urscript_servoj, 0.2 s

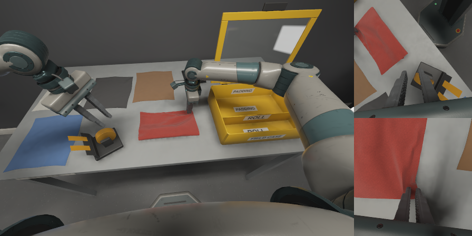R joints 76 30 -91 99 -103 84 -20, 597 -120 863, 0 0 -100, 100 0 0, 12. L joints 110 60 -106 135 -78 72 -48, 437 229 1050, 1 -22 -98, -87 48 -12, 29. Torso joints 744. Base. Head -6 54. Camera 128 -6 1458, 58 -6 -82, -10 -100 0
servoj([1.3254, 0.5209, -1.5814, 1.7233, -1.8055, 1.4678, -0.3532]) # right
rq_move(232) # right
servoj([1.9252, 1.0489, -1.8530, 2.3489, -1.3699, 1.2543, -0.8360]) # left
rq_move(197) # left
set_torso([0.744])
set_base([0.000, 0.000, 0.0000])
set_head([-0.0989, 0.9494])

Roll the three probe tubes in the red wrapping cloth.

servoj([1.3265, 0.5375, -1.5810, 1.7259, -1.8017, 1.4687, -0.3659]) # right
servoj([1.9079, 0.8765, -1.8951, 2.3063, -1.4483, 1.2340, -0.5329]) # left
set_base([0.000, 0.000, 0.0002])
